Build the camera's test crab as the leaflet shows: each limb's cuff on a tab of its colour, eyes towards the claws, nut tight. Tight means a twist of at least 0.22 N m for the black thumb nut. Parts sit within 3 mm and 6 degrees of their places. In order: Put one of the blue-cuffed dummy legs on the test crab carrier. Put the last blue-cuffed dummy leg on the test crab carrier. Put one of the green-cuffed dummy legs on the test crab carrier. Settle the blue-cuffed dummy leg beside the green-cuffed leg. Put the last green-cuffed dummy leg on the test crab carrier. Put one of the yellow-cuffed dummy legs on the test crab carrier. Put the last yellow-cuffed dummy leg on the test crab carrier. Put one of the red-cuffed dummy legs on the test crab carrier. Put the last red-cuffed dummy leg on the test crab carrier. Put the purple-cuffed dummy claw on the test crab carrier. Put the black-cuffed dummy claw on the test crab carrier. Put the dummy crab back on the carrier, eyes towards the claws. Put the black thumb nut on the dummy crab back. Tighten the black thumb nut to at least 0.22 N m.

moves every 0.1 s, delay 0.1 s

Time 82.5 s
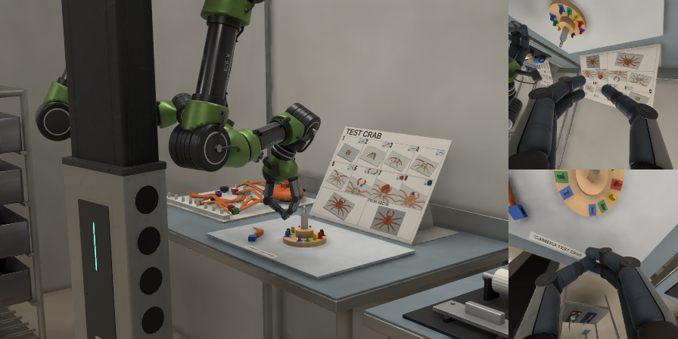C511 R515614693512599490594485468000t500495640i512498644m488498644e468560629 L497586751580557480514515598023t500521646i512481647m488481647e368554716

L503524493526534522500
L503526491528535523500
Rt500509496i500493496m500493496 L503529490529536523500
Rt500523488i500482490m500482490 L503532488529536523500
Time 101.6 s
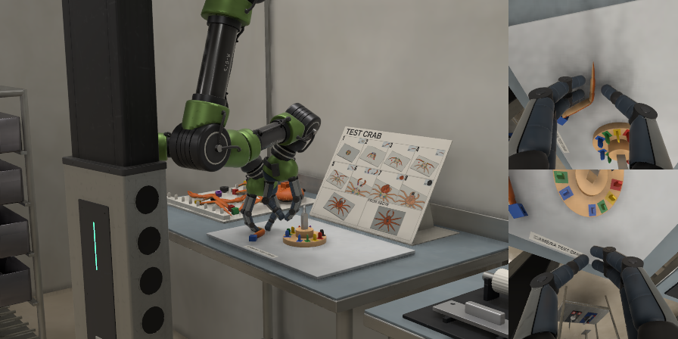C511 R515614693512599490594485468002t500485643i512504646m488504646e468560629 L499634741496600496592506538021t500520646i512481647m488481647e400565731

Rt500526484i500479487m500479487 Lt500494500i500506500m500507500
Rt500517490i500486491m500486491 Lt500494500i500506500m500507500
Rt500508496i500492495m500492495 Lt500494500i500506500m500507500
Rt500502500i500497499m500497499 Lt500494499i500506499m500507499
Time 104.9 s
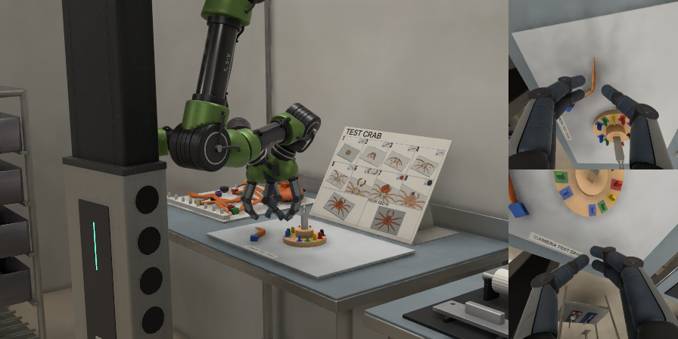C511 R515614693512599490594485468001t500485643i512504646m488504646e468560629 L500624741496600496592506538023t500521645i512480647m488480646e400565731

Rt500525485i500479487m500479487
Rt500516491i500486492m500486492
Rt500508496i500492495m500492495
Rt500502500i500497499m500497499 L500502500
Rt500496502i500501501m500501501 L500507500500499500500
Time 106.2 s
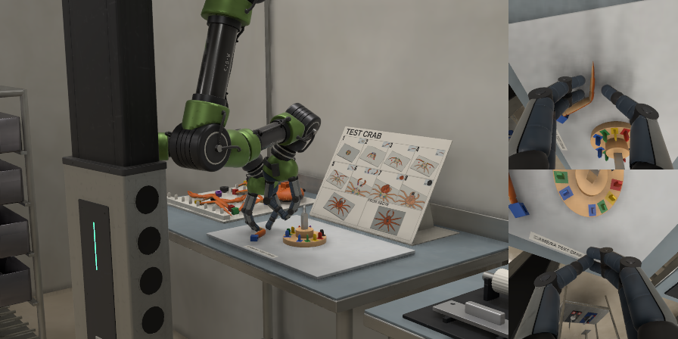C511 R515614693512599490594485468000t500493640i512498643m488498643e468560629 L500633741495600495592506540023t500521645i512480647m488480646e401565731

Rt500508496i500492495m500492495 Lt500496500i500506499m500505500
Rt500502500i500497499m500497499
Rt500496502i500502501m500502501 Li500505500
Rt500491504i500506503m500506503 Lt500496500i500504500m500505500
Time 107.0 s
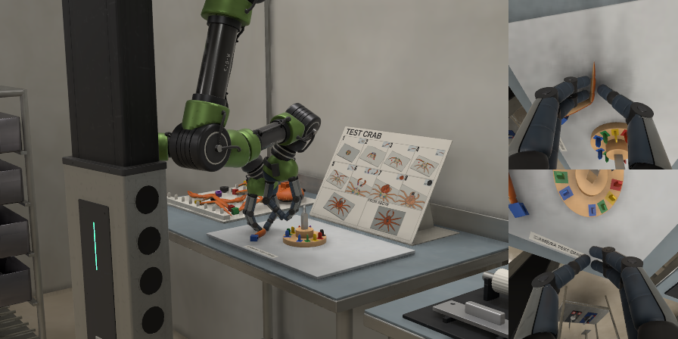C511 R515614693512599490594485468000t500486643i512504646m488504646e468560629 L500634741495600495592506540008t500514645i512488646m488489647e401565731

Rt500526486i500479488m500479488 Lt500496500i500505500m500505500
Rt500525484i500479487m500479487 Lt500501500i500502500m500501500
Rt500516491i500486492m500486492 Lt500491495i500507496m500508496
Rt500508496i500492496m500492496 Lt500479488i500516491m500517491
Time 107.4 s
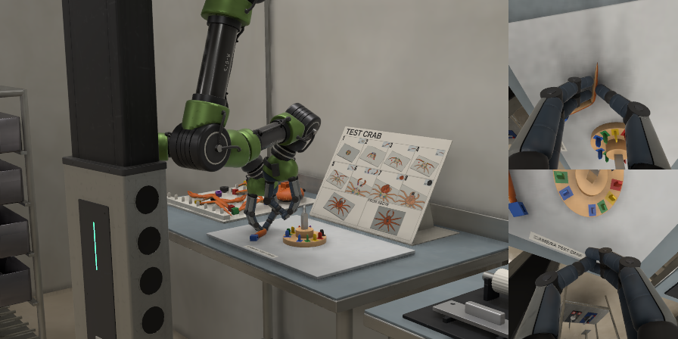C511 R515614693512599490594485468000t500496638i512497642m488497642e468560629 L500634741495600495592506540003t500512646i512492647m488492647e401565731

Rt500502500i500497499m500497499 Lt500469480i500524486m500525486
Rt500496502i500501501m500502501 Li500523487
Rt500491504i500506503m500506503 Lt500472482m500524486
Rt500489504i500507503m500507503 Lt500473483
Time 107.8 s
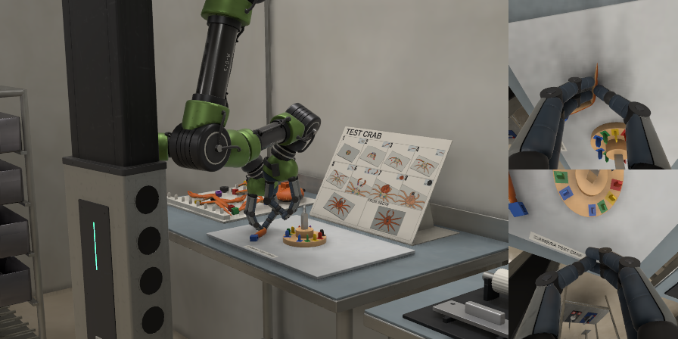C511 R515614693512599490594485468000t500495640i512498644m488498644e468560629 L500634741495600495592506540000t500509643i512494646m488493646e401565731

hold
Rt500498501i500501500m500501500
Rt500514493i500489494m500489494
Rt500526486i500479488m500479488
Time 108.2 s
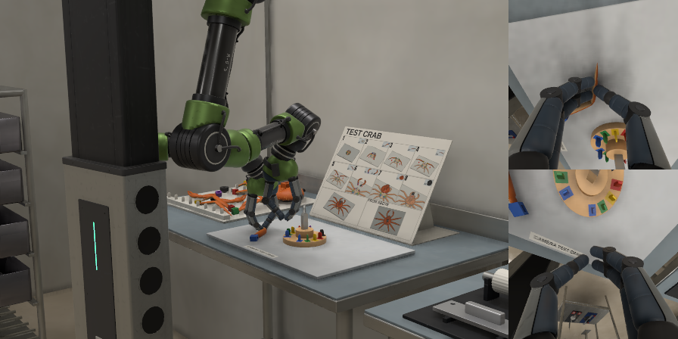C511 R515614693512599490594485468002t500485643i512504646m488504646e468560629 L500634741495600495592506540000t500509643i512494646m488493646e401565731

Rt500526484i500479487m500479487
Rt500516491i500486492m500486492
Rt500507497i500493496m500493496 L499499500
Rt500501500i500497499m500497499 L499490500
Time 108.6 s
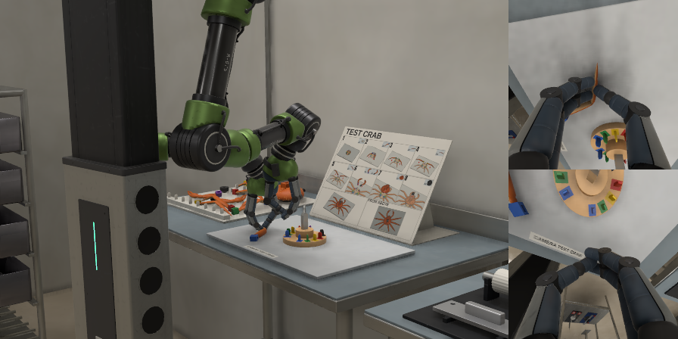C511 R515614693512599490594485468000t500497638i512497642m488497642e468560629 L500634741495600495592506540000t500509643i512494646m488493646e401565731

Rt500496502i500502501m500502501 L499478500501499500500
Rt500490504i500506503m500506503 L499470500501489498500
Rt500490504i500507503m500507503 L497468499500477495500
L493470500499464492500
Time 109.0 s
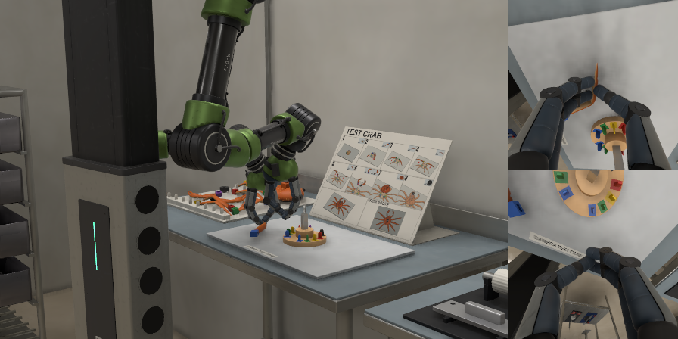C511 R515614693512599490594485468000t500493640i512499644m488499644e468560629 L500628741496600495590506542000t500509643i512494646m488493646e400565731

Rt500499501i500501500m500501500 L490472500498456491500
Rt500514494i500489494m500489494 L487474500497452490500
Rt500526486i500479488m500479488 L485476500495450490500
Rt500525484i500479487m500479487 L484478499493450490500
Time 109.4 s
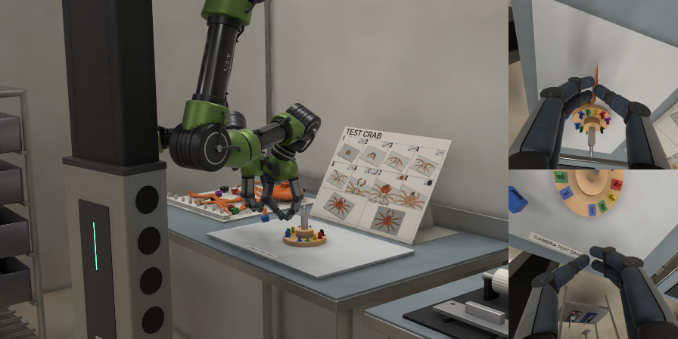C511 R515614693512599490594485468000t500489642i512502645m488502645e468560629 L497619741508599494563500578000t500509643i512494646m488493646e395565732

Rt500517490i500486492m500486492 L484479499491450491500
Rt500508496i500492496m500492496 L484480499490450491500
Rt500502500i500497499m500497499 L484481500488451491500
Rt500496502i500501501m500501501 L484483499486452491500
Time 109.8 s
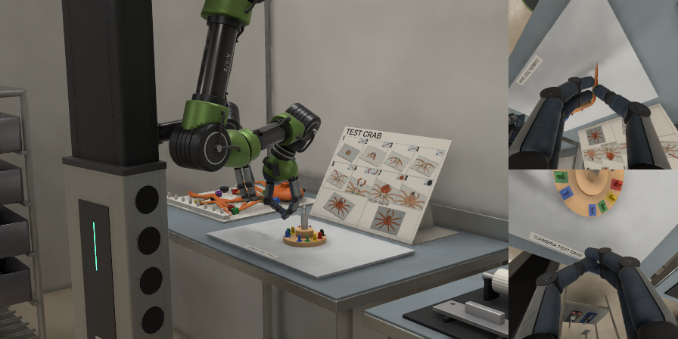C511 R515614693512599490594485468000t500496639i512497642m488497643e468560629 L492612741523597494510504599000t500509643i512494646m488493646e392564733

Rt500491504i500506503m500506503 L484483499484452491500
Rt500490504i500507503m500507503 L485483499482453491500
Rt500491503 L486483500480454491500
Rt500498500i500501500m500501500 L488484500478455491500
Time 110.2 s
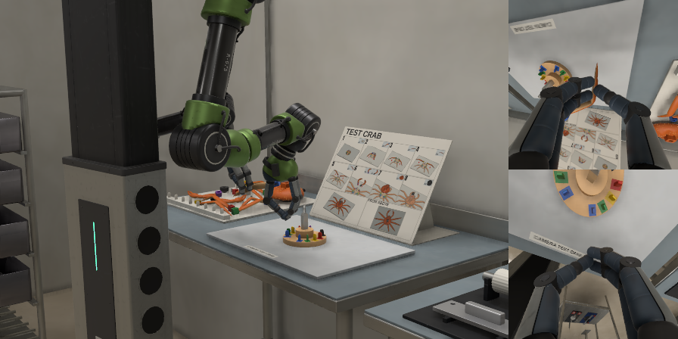C511 R515614693512599490594485468000t500489642i512502645m488502645e468560629 L487606740538593494458522588000t500509643i512494646m488493646e389563733

Rt500514493i500489494m500489494 L490484500477455491500t500474484i500524486m500525485
Rt500526486i500479488m500479488 L492484500475456491500
Rt500525485i500479487m500479487 L493485500474457491500
Rt500516491i500486492m500486492 L495485500472458490500
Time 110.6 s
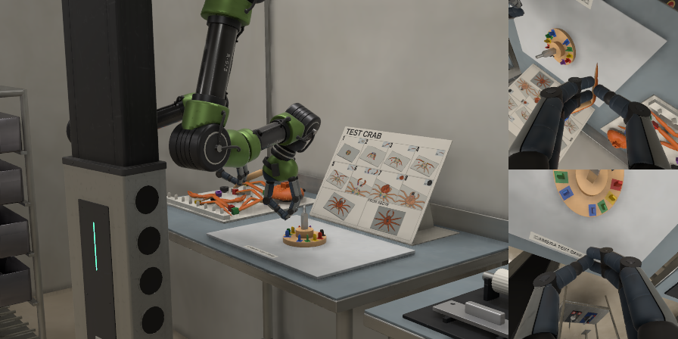C511 R515614693512599490594485468000t500494639i512498643m488498643e468560629 L484600740551586494425547547000t500509643i512494646m488493646e385562730

Rt500508497i500492496m500492496 L497485500470459490500
Rt500502500i500497499m500497499 L499484501469461490500
Rt500496502i500501501m500501501 L501484501467462491500
Rt500491504i500506503m500506503 L503485501466463491500
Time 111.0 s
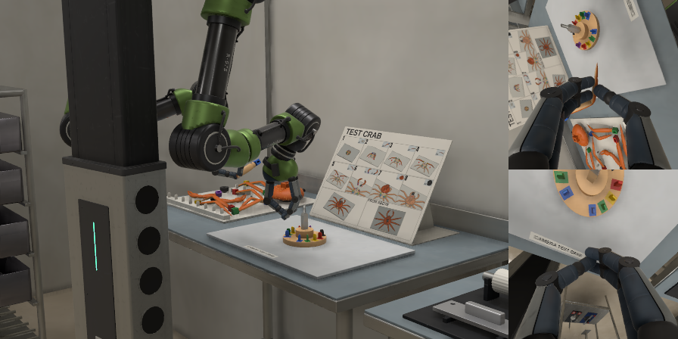C511 R515614693512599490594485468000t500495639i512498643m488498643e468560629 L483595740563577495423563490000t500509643i512494646m488493646e381560723

Rt500490504i500507503m500507503 L505485501464464490500
L507485502463466490500
Rt500498501i500501500m500501500 L509484502462467490500
Rt500514494i500489494m500489494 L511484503461469490500
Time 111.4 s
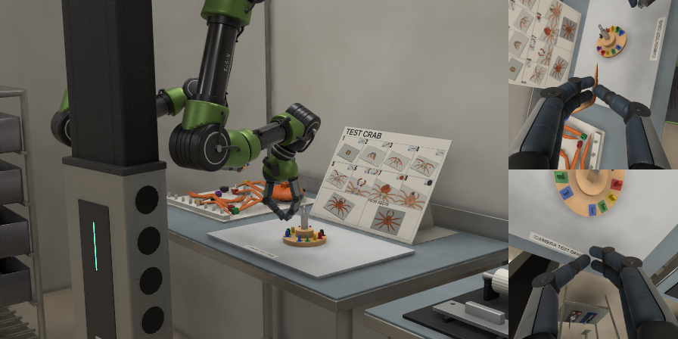C511 R515614693512599490594485468000t500486643i512504646m488504646e468560629 L485590741574567494445555437000t500509643i512494646m488493646e380559714

Rt500526485i500479487m500479487 L513485503460470490500
Rt500526484i500479487m500479487 L515485504459471490500
Rt500518489i500484491m500484491 L517484504458473490500
R499497505504499501500t500509494i500493495m500493495 L519484504457475490500
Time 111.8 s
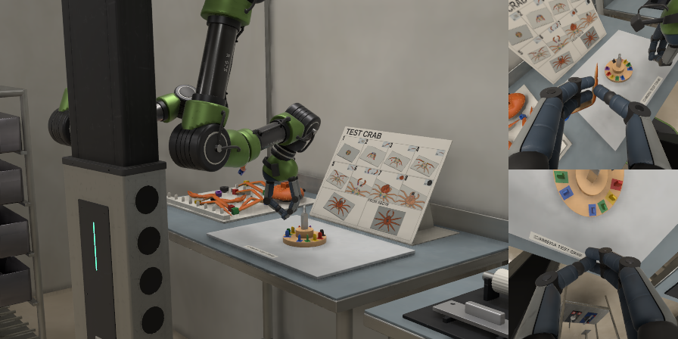C511 R515614693512599490594485468000t500497638i512497642m488497642e468560629 L489584742583556494479522405000t500509643i512494646m488493646e382557706

R499493512510497501500t500495502i500509502m500509502 L521485505456476489500
R499486521518494502500t500482506i500523505m500523505 L523486507455478489500
R499480529524492502500t500479506i500525505m500525505 L525487508454479490500
R499471536530491502500t500484505i500519503m500519503 L528490510453481490500
